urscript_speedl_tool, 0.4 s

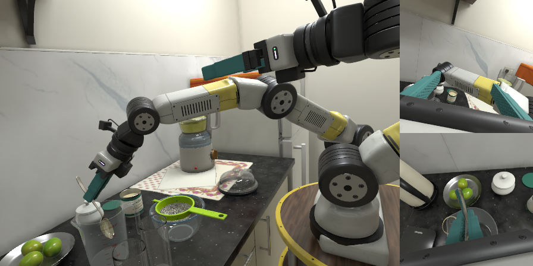R -314 270 597, -65 76 6, 22 11 97, 9. L 61 -12 494, -69 12 71, 71 -6 70, 110. Camera 459, -2 22 98, 99 10 0

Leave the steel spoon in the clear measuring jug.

speedl(in_tool([-0.083, 0.015, 0.097, 0.00, -0.09, 0.02]), a=5) # right
rq_move(255) # right
speedl(in_tool([0.000, 0.000, 0.000, 0.00, 0.00, 0.00]), a=5) # left
rq_move(0) # left
